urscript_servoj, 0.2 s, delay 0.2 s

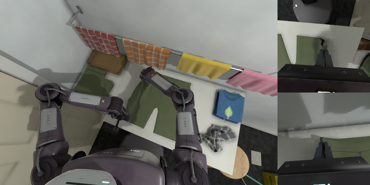R joints 72 9 -108 50 -44 -35 147, 695 -112 62, 59 -21 -78, -34 -94 0, 6. L joints 86 26 -110 122 -74 -15 165, 311 69 130, 0 0 -100, 34 94 0, 4. Torso joints 821. Base. Camera 206 -106 988, 32 10 -94, 4 -100 -9
servoj([1.2653, 0.1525, -1.8784, 0.8773, -0.7593, -0.6143, 2.5715]) # right
rq_move(241) # right
servoj([1.5033, 0.4479, -1.9141, 2.1312, -1.2865, -0.2554, 2.8852]) # left
rq_move(245) # left
set_torso([0.821])
set_base([0.000, 0.000, 0.0000])

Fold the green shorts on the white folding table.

servoj([1.2841, 0.1853, -1.8719, 0.9296, -0.7798, -0.6267, 2.5858]) # right
rq_move(240) # right
servoj([1.5296, 0.2986, -1.8765, 2.1158, -1.3193, -0.2026, 3.0254]) # left
rq_move(255) # left
set_torso([0.822])
set_base([0.000, 0.000, -0.0001])
